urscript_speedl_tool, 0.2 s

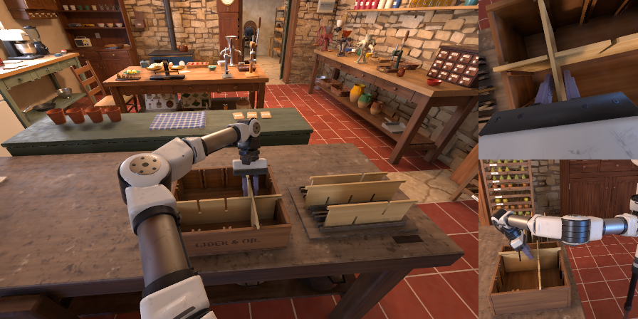R 39 495 478, 4 88 -48, -100 0 -9, 22. Base. Camera 1411, 0 59 81, 100 0 0

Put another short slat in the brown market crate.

speedl(in_tool([0.033, 0.000, -0.061, 0.00, 0.00, 0.00]), a=5)
rq_move(203)
set_base([0.000, 0.000, 0.00])
